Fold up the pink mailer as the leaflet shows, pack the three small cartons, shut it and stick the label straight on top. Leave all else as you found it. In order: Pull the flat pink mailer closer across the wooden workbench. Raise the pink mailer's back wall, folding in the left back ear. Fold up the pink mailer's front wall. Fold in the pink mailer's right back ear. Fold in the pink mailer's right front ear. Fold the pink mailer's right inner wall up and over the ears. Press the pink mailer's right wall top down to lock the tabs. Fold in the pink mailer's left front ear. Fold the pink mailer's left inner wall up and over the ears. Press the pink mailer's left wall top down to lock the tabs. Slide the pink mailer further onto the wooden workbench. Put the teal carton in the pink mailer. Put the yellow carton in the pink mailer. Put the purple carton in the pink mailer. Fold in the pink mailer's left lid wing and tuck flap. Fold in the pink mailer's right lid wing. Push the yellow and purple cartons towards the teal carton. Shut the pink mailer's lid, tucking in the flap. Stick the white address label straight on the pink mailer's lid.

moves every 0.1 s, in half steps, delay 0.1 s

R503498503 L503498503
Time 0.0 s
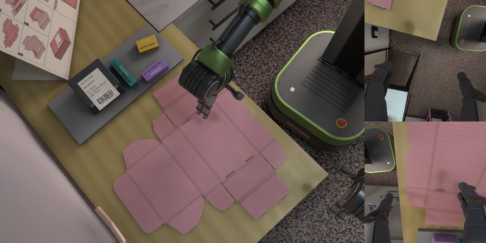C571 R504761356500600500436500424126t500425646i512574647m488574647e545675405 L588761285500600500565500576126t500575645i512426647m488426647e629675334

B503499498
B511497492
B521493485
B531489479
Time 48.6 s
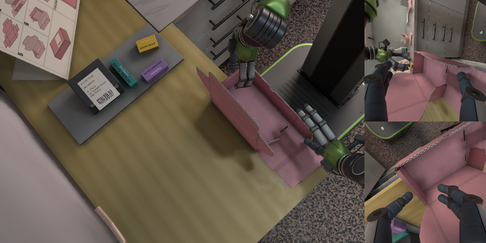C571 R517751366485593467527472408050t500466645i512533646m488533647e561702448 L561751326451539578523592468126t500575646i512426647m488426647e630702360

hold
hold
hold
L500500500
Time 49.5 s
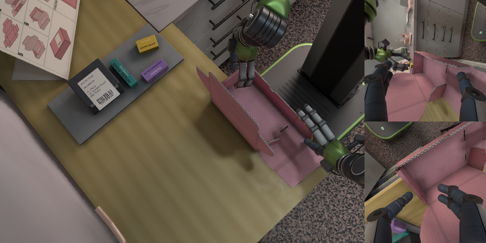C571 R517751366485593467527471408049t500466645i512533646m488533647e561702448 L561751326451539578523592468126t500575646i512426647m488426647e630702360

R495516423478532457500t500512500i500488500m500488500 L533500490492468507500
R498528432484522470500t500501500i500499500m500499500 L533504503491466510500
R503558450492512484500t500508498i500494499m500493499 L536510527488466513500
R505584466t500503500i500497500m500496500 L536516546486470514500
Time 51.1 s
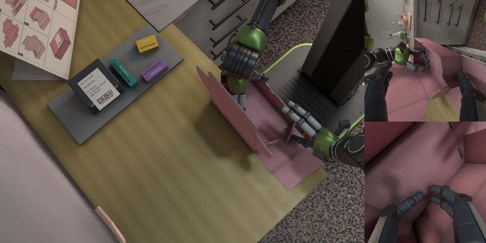C571 R517772349500590456501456410013t500488643i512518647m488518647e554701434 L550753330435539565524592469126t500575646i512426647m488426647e636702368

Rt500481505 L450498550502528493500
Rt500480505 L460500558500528489500
Rt500479505 L476500562497522491500
Rt500479505 L490500559497516493500t500499501
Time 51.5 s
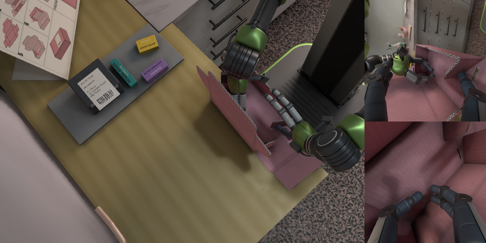C571 R517771349500589455501455411015t500486644i512518647m488518647e554701435 L542753339450542576524591466126t500576644i512426647m488426647e629702361

Rt500478505 L502500552
Rt500478505 L506500540
Rt500477505 L505500526t500498501
Rt500477505 L502498506
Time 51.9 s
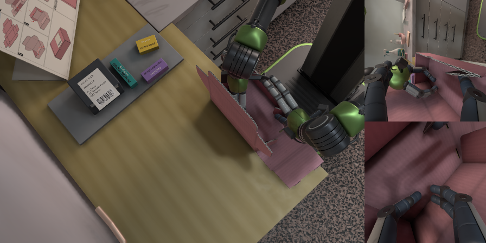C571 R517771349500589455501455411017t500484644i512518647m488518647e554701435 L542754347455544578524590464126t500576645i512426647m488426647e631702362

Rt500477505 L500498470503496503500t500497502
Rt500476505 L499498434507490506500
L515498413508480505500t500498501
Rt500476504 L534498415505470502500
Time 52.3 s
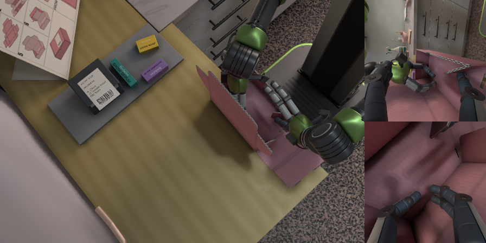C571 R517770349500589455501455411018t500483645i512518647m488518647e554701435 L542753341451541577524591467126t500574646i512426647m488426647e630702361

Rt500475504 L562498432501458502500t500501499
L584494450495450504500
L608482464494450502500
Rt500475504 L615468470496456500500
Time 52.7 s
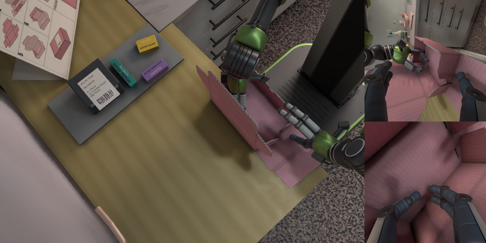C571 R517770348500590455501455411019t500482645i512518647m488518647e554701435 L554753328432539562529592474126t500574646i512426647m488426647e634702366

L583472482497470497500
L540484494
L511496500
Rt500474504
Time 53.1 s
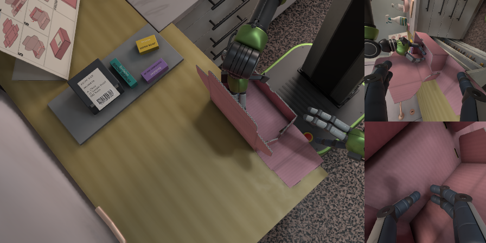C571 R517770348500589455502455411019t500482645i512518647m488518647e554701434 L567749324423541549534591478126t500575646i512426647m488426647e639701379

hold
Lt500496500i500501499m500493497
Rt500474504 Li500509502m500481490
Lt500495499i500523505m500479488
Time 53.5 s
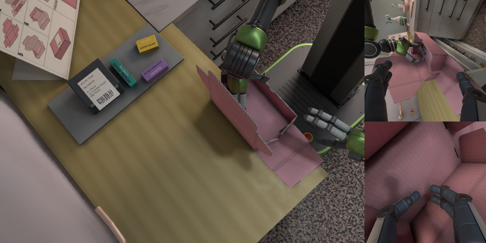C571 R517770348500589455501455411020t500481645i512518647m488518647e554701435 L567749324423541549534591478126t500572646i512428647m488422645e639701379

Lt500494500i500523505m500480487
Rt500473504 Li500523503m500486489
Li500519501
Li500515499m500496496
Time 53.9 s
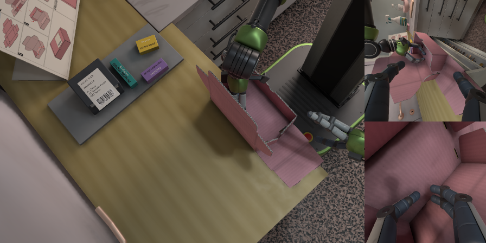C571 R517770348500589455501455411020t500481645i512518647m488518647e554701434 L567749324423541549534591478122t500566646i512454652m488399631e639701379

Li500512498
Li500509498
Li500508497
Rt500473504 Li500507497
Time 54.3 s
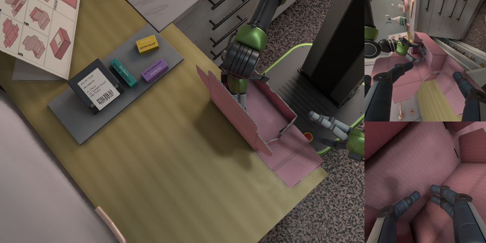C571 R517770348500589455501455411020t500481645i512518647m488518647e554701434 L567749324423541549534591478116t500566646i512468650m488397628e639701379

Li500506497
hold
hold
L540542487494498489500
Rt500473504 L582584474485496478500
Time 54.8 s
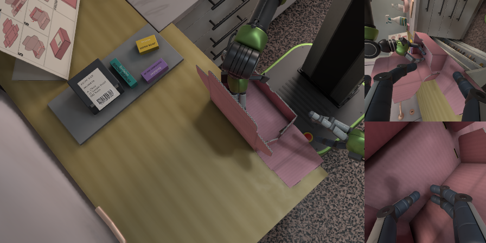C571 R517770348500589455501455411020t500481645i512518647m488518647e554701434 L567749324423541549534591478112t500566646i512475647m488397628e639701379

L603612468483494470500
L598614472482494468500
L583610478483492472500
L567606484484492474500
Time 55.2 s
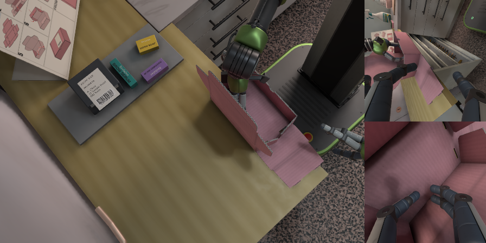C571 R517770348500589455502455411021t500481646i512518647m488518647e554701434 L582766319428555542548583472112t500566646i512475646m488397628e637700381

L546602491487492477500
L526598497490490480500
L508598505492488484500
L495594510493488486500
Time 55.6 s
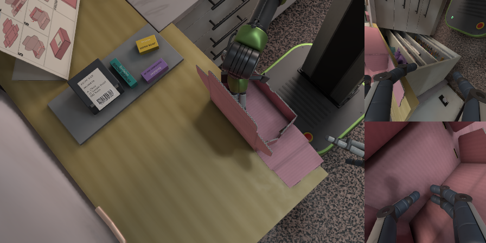C571 R517770348500589455502455411021t500480646i512518647m488518647e554701434 L592785316435568534560574469112t500566646i512475646m488397628e636701380

L483572511495484491500
L472546504496482495500
L462520495499476498500
L455500489501474502500
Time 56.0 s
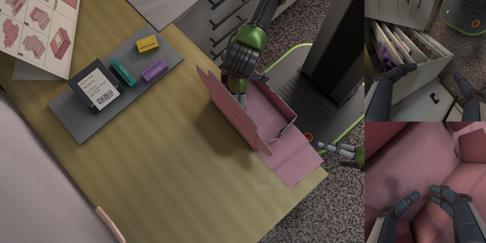C571 R517770348500589455501455411021t500480646i512518647m488518647e554701434 L591798317437572528566569471112t500566646i512475646m488397628e637701377

L460466491501472502500
L470434500501474502500
Rt500473503 L474418510500474500500
L471414515500474500500m500499499
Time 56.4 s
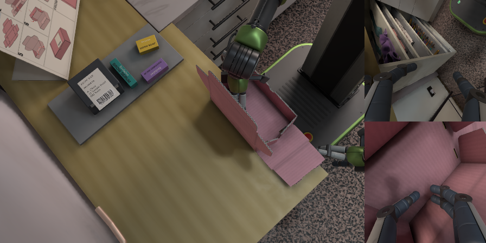C571 R517770348500589455501455411021t500480646i512518647m488518647e554701434 L583795316433572516570569484112t500566646i512475646m488397629e639701379

L465418520498474501500m500498498
L460422525501474502500m500498499
Rt500474503 L456428531501474502500m500498499
L453434539501476502500m500497498
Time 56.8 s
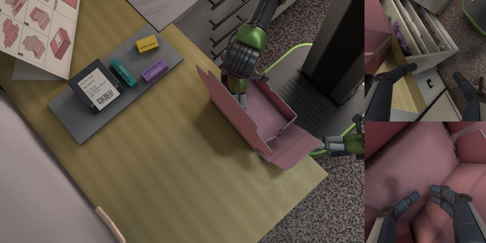C571 R517770348500589455502455411021t500480646i512518647m488518647e554701434 L578780318431573504572569495111t500566646i512475646m488399631e646698386

L443442547499476503500m500494494
L439448553499474503500m500493493
L442454549501470504500m500496496
Rt500475503 L453456539505468507500m500497497
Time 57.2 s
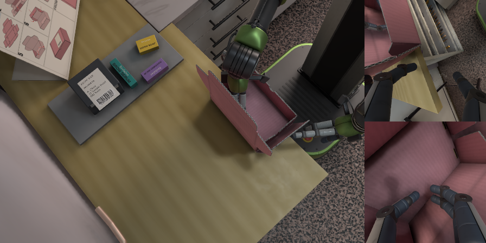C571 R517770348500589455502455411021t500480646i512518647m488518647e554701434 L568769326431572493572569507113t500566646i512475646m488396628e656697385

L469456526512464508500
L483454517519462510500
Rt500475504 L485454516522462509500i500497501m500501501
L477458519524466506500i500496501m500503502
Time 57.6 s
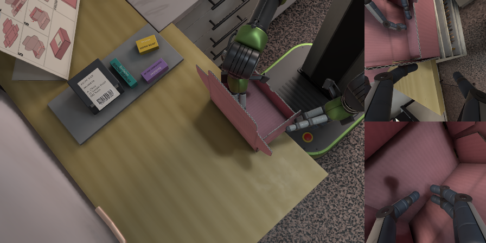C571 R517770348500589455502455411021t500480645i512518647m488518647e554701434 L562761331431570482565571526113t500566646i512477646m488394625e661696381

L461468521524470502500i500495502
L446478520526476495500i500494501m500501501
Rt500476504 L435488514522482483500
L434496507517488472500
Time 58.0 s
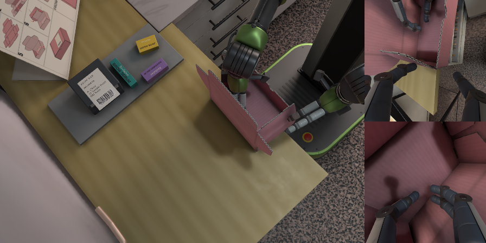C571 R517770349500590455502455411022t500479646i512518647m488518647e554701434 L557755334434572478557567549113t500566646i512474647m488396628e659697378

L443508508504498464500i500500499m500501501
Rt500477504 L456522514494506460500i500505499
L472538517486510463500i500509499
L483550513485512465500i500511499
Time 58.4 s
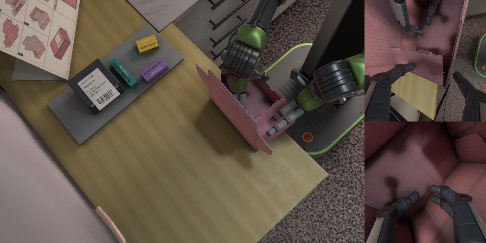C571 R517770349500590456502456410022t500479646i512518647m488518647e554701434 L547756336450584480566553554114t500566646i512472646m488396628e644701368

Rt500477504 L500558500488516473500i500511499
L511558489490520478500i500510499
Rt500477504 L519546487487526481500i500506499
L519532489482530481500i500502500
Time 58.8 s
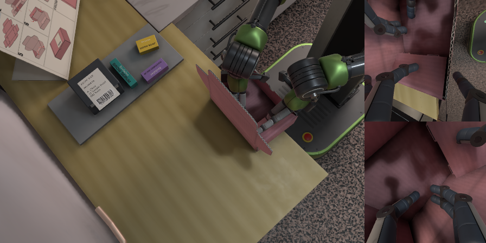C571 R517770349500590456501456410021t500480646i512518647m488518647e554701434 L546765336463590476579544544110t500566646i512479646m488397628e636702365

L516516492477534483500i500496500
L514508493475534484500i500492500
Rt500478503 L511502494479536484500i500489500
L506498493483540483500i500490500
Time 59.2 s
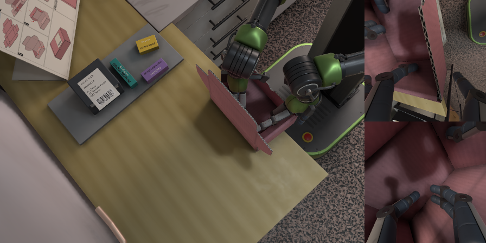C571 R517770349500590456501456410021t500480646i512518647m488518647e554701435 L549769335467590473588540525111t500566646i512478647m488397628e636702364

R503520507 L502496493487542483500i500494500
L499496492490542485500i500501500
L497498493490542485500i500508500
L497498493490542485500i500511500
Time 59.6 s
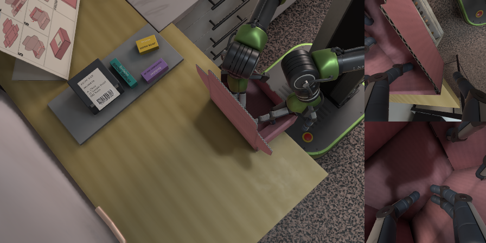C571 R517770349500590456501456410021t500480645i512518647m488518647e554701435 L550769333469591472595531495116t500566646i512468646m488397628e635702364

L498498494488542485500
L498500494488542485500
L498500494488542485500
Rt500477504 L496500495490542485500
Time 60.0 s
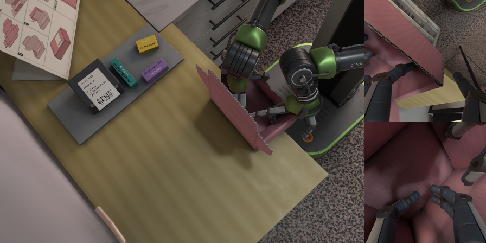C571 R517770349500590456501456410021t500481645i512518647m488518647e554701435 L550768332470592474592521468114t500566646i512472647m488397628e635702364

L497498497491542486500
L495498498489542487500
L495498498489544487500
L495498498488544485500
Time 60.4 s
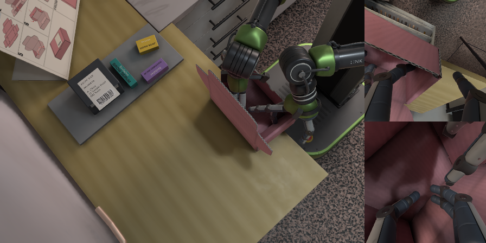C571 R517770349500590456501456410021t500481645i512518647m488518647e554701435 L549768331471593476582511444113t500566646i512473647m488397628e635702364

L493498498488544485500
L493500498489542487500
L496500500493530492500
hold
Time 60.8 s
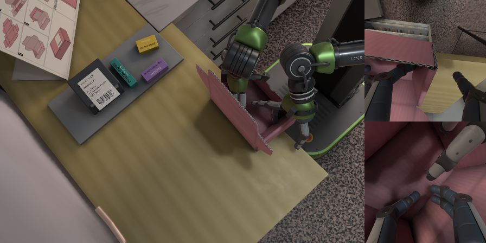C571 R517770349500590456501456410021t500481645i512518647m488518647e554701435 L547767330473593477565500424113t500566646i512474647m488397628e636702364

hold
hold
Lt500492500i500501499m500505504
Rt500477505 Lt500477501i500500499m500515511
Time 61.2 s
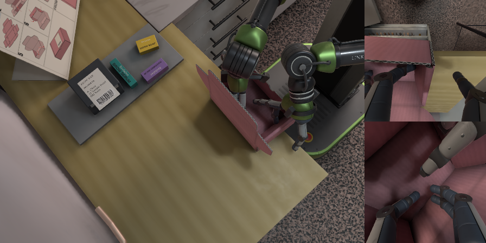C571 R517770349500590456501456410021t500481645i512518647m488518647e554701435 L547767330473593477559497419113t500565646i512474647m488397629e636702364

Lt500468502m500520514
Lt500469499i500499500m500519512
Lt500469495m500521511
Lt500470491i500511501m500522509
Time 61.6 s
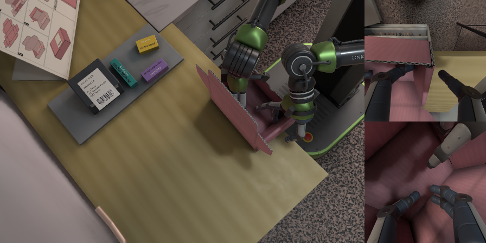C571 R517770349500590456501456410020t500481646i512518647m488518647e554701435 L547767330473593477559497419070t500531647i512472647m488417643e636702364

Lt500473490m500522507
Rt500477503 L500502500t500478491m500523506
Lt500477489m500523504
Lt500476485i500509499m500523502
